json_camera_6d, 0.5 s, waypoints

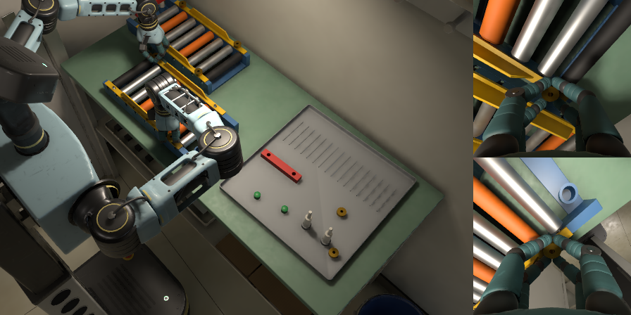R -197 -64 1431, -1 52 85, 3 85 -52, 1, tips 19 -7 131, 19 9 132, -19 8 131, -19 -9 132. L -276 -347 1605, 0 53 85, -98 -15 9, 0, tips 19 6 132, 19 -7 132, -19 -15 131, -19 10 132. Base. Camera 1264, 0 -53 -85
{"right": {"position": [-0.197, -0.064, 1.431], "rotation": [0.999, -0.025, 0.024, 0.033, 0.851, -0.524], "gripper": 0.001, "thumb": [0.019, -0.007, 0.131], "index": [0.019, 0.009, 0.132], "middle": [-0.019, 0.008, 0.131], "ring": [-0.019, -0.009, 0.132]}, "left": {"position": [-0.276, -0.347, 1.605], "rotation": [-0.178, 0.836, -0.519, -0.984, -0.153, 0.091], "gripper": 0.000, "thumb": [0.019, 0.006, 0.132], "index": [0.019, -0.007, 0.132], "middle": [-0.019, -0.015, 0.131], "ring": [-0.019, 0.010, 0.132]}, "base": [0.000, 0.000, 0.000]}

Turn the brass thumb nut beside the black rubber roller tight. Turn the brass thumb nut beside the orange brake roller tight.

{"right": {"position": [-0.198, -0.063, 1.433], "rotation": [0.776, 0.538, -0.329, -0.631, 0.658, -0.411], "gripper": 0.000, "thumb": [0.018, 0.003, 0.125], "index": [0.019, -0.008, 0.123], "middle": [-0.019, -0.008, 0.122], "ring": [-0.019, 0.008, 0.123]}, "left": {"position": [-0.276, -0.347, 1.607], "rotation": [-0.780, 0.533, -0.329, -0.626, -0.665, 0.407], "gripper": 0.000, "thumb": [0.019, -0.006, 0.126], "index": [0.019, 0.010, 0.123], "middle": [-0.019, 0.003, 0.125], "ring": [-0.019, -0.007, 0.124]}, "base": [0.000, 0.000, 0.000]}
